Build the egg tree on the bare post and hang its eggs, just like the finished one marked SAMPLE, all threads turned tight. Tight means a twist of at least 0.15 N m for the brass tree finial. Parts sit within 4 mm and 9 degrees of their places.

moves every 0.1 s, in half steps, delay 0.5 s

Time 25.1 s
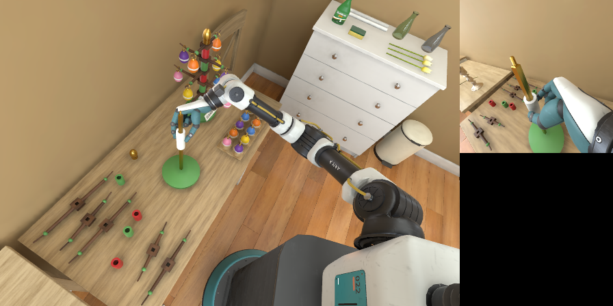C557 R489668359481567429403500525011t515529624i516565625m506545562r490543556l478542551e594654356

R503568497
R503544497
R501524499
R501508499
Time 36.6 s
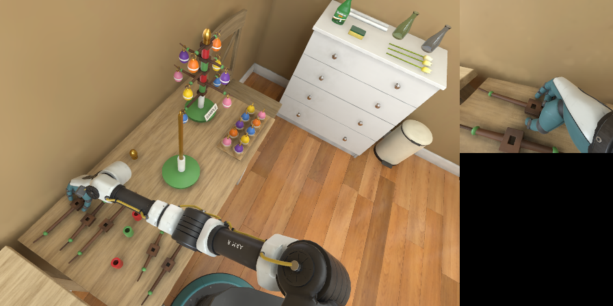C557 R404721319471584454416500554032t515514624i515579625m506543574r490540566l479539560e506665286

hold
Rt500505500
Rt500504500i500495500
Rt499504500
Rt499504500i499496500
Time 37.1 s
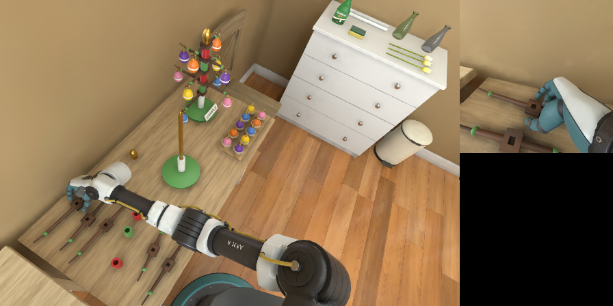C557 R404721319471584455416500554032t515514624i515579625m506543574r490540566l479539560e506666286

Rt500504500i500496500
Rt500504500i499495500
Rt501500500i500499500
Rt500504499i500496499r500500499
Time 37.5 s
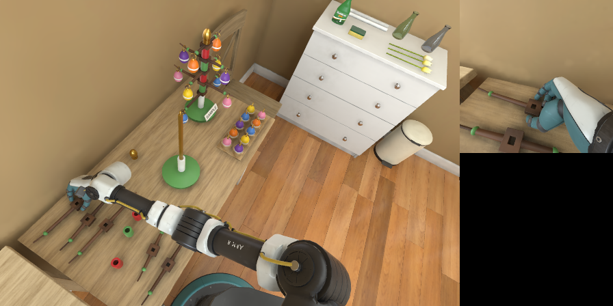C557 R404721319471584455416500554022t515520624i516572625m506543574r490540566l479539560e506666286

Rt501509498i502491498m500500497r500500497l501501498
Rt501512497i502489497
R501494499m500500497r500500497l501500497
R501482499t501512497i501489497m500500497r500500497l500500497
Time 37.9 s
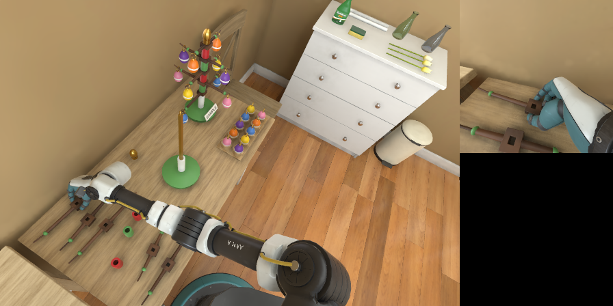C557 R404721319471584455416500554018t515523625i515570626m506543574r490540566l479539560e506666286

R501466499m500500497
R506440500m500500497r500500497l500500498
R511416506m500500497r500500497l500501498
R520398520500498500500
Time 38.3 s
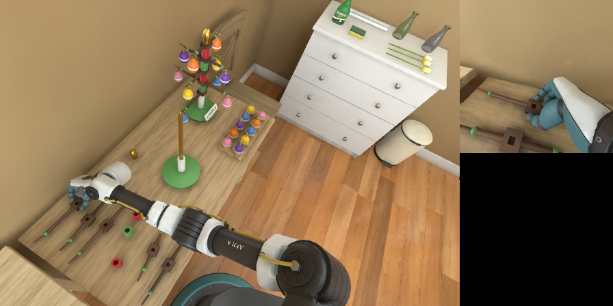C557 R404721319471584455416500554016t515524624i516569625m506543571r490540563l479540557e506666286

R532396533500496500500m500500497r500501497l500501498
R539396543499494501500
R541398546499494501500
R545396548500492500500t500511498m500501498r499501499l500501498
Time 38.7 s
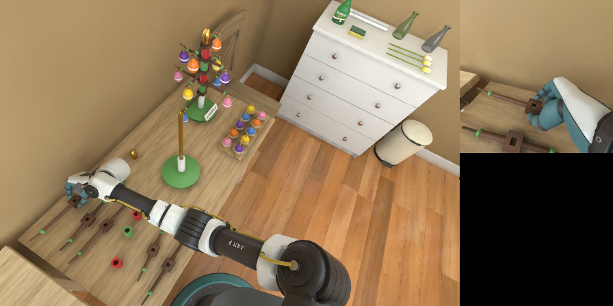C557 R404713320470584455416500554016t515525624i515569625m506543568r490540560l479540555e507667286

R545396548499492499500
R545396548499494499500
R544396549500494500500t501511498m500501499r500502499
R545400548500494500500
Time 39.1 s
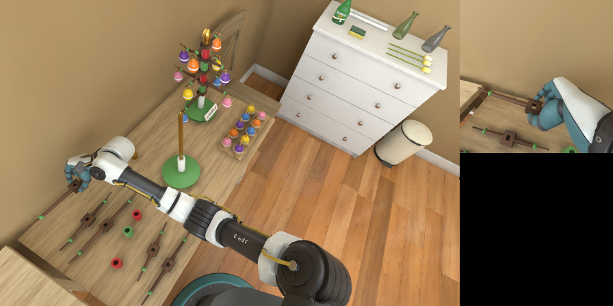C557 R411693327471584454415499552016t515525624i515569625m506543565r490541557l478541552e513667293

R547398550500494500500
R545398548500494500500
R544396549500492500500
R545396548500492500500
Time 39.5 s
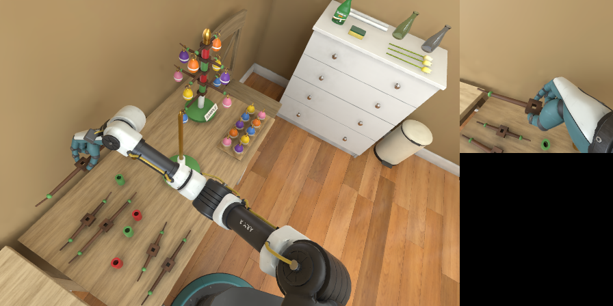C557 R421670338474584453412500548017t514524624i515569625m506545563r490542556l478542551e519658309

R545398548500494500500
R543404545500494500500
R537414539
R530436527500496500500
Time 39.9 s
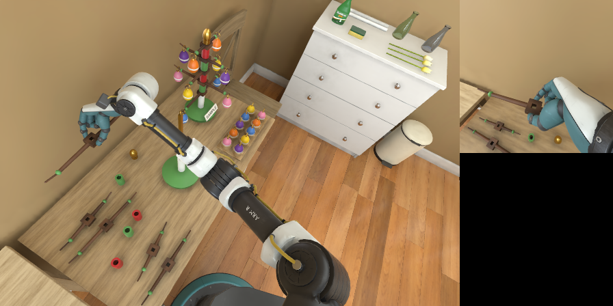C557 R429653347476584452410500545017t515524624i515569625m506545562r490543556l478542551e522650317

R520458517
R510480505
R503490500
hold
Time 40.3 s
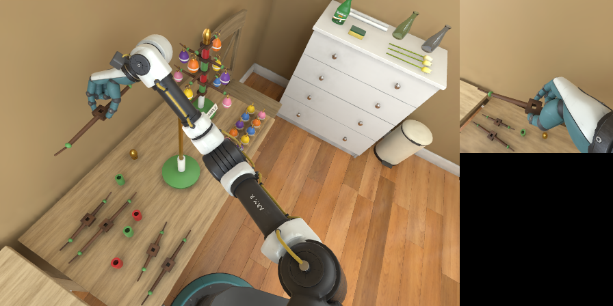C557 R438633357478584450408500540017t515524624i515569625m506545562r490543556l478542551e522637324

hold
hold
hold
Rt502512498
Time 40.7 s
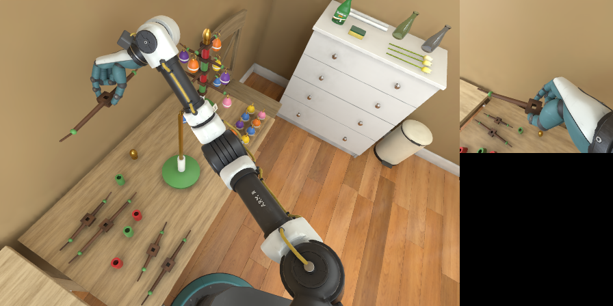C557 R441627360479584450408500539017t515524624i515569625m506545562r490543556l478542551e520630326

R503496495
hold
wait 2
B500503495
B502512482
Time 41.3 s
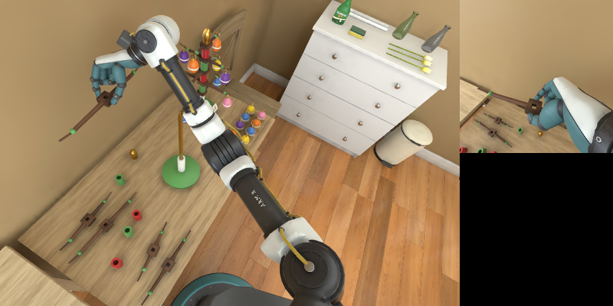C557 R441626360479584450408500539017t515525624i515569625m506545562r490543556l478542551e520630326

B504524465
B505534450
B506539441
B506540441
B506536447
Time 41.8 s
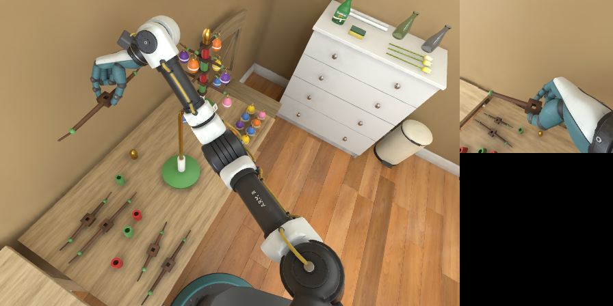C557 R442627361478584450408500540017t515525625i515569625m506545562r490543556l478542551e521630326

B504526461
B502513478
hold
hold
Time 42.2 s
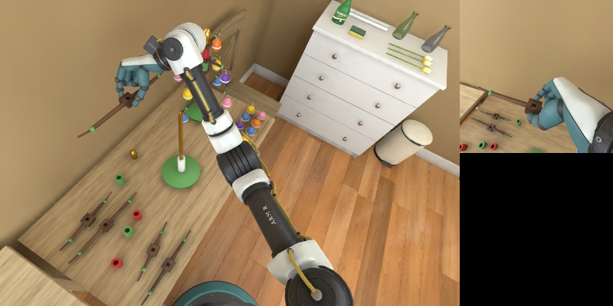C557 R457626361472584454414500552017t515525625i515569625m506545562r490543556l478542551e531630317

hold
hold
hold
hold
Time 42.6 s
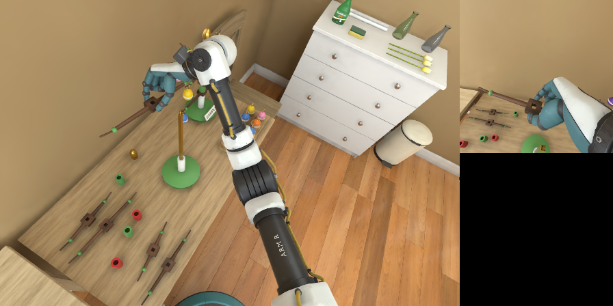C557 R472626360466584458421500562017t515525625i515569625m506545562r490543556l478542551e540629307

hold
hold
hold
hold
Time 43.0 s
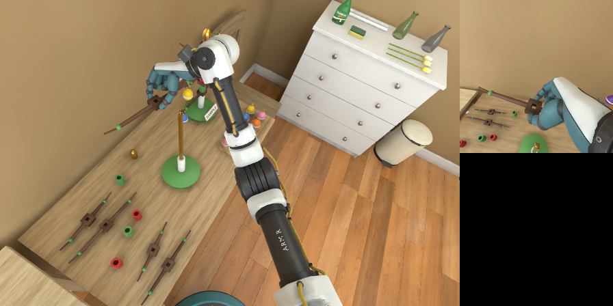C557 R472627362466584457421500562017t515525625i515569625m506545562r490543556l478542551e540630308

R502494496
R510492499500498500500
R520488504500496500500
R539480514500490500500
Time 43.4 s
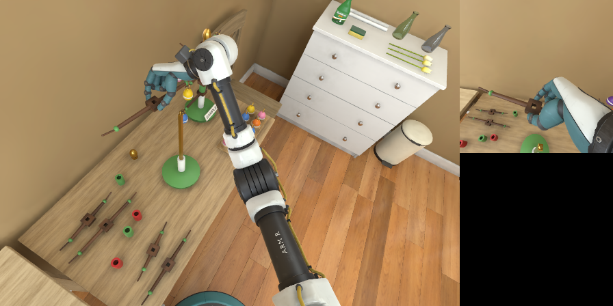C557 R472627361467584457421500562017t515525625i515569625m506545562r490543556l478542551e540630308

R557474522500486500500
R568474522500482500500
R568480517500482500500
R553484509503484500500
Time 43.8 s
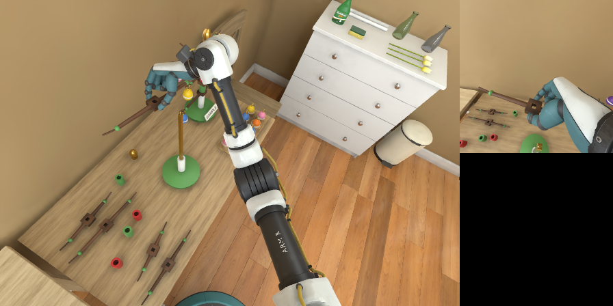C557 R472626361467584457421500561017t515525625i515569625m506545562r490543556l478542551e540629308

R534488502503490500500
R516492497
hold
R502496496
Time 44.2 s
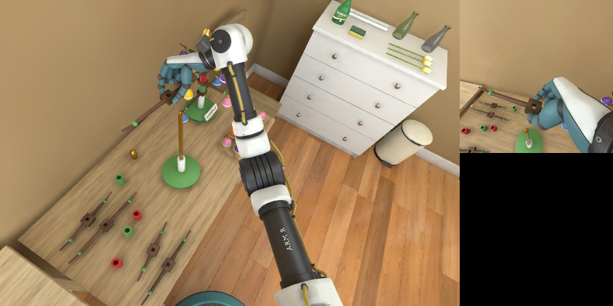C557 R483623366471584454416500554017t515525625i515569625m506545562r490543556l478542551e542622310

hold
hold
hold
hold
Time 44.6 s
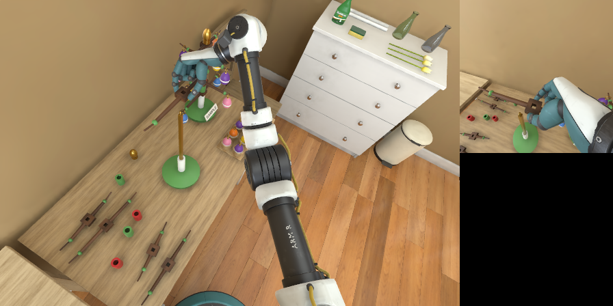C557 R491621368474584453412499547017t515525625i515569625m506545562r490543556l478542551e543617311

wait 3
R501498483
R498500470
R498502456501500499500
R496506450500498497500
R497512460
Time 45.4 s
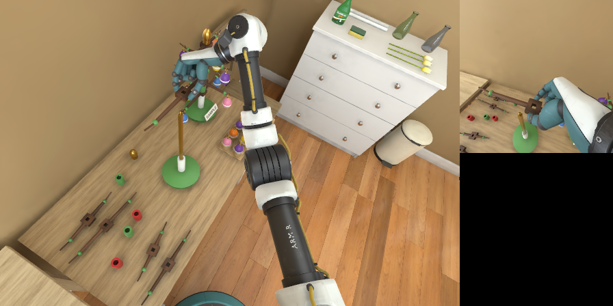C557 R491621368474584453412500548017t515525625i515569625m506545562r490543556l478542551e543616311

R499518477
R499520490500500500500
R502522496
R502524496
